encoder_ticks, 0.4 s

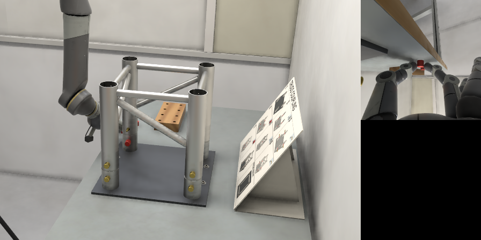R joints -23 83 -1 101 127 64 74, 542 331 22, 39 66 -64, -84 54 4, 16, tips 0 -22 176, 30 124 157, 0 18 178, -30 122 160. Torso joints 980. Base. Camera 873 -1245 775, -7 91 -41, 99 9 4
1784,2993,2031,3196,3497,2773,2890,16,0,-22,176,30,124,157,0,18,178,-30,122,160,980,0,0,2048

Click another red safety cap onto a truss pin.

1784,2984,2033,3205,3496,2769,2893,0,0,-15,173,30,113,166,0,7,174,-30,111,167,980,0,0,2048
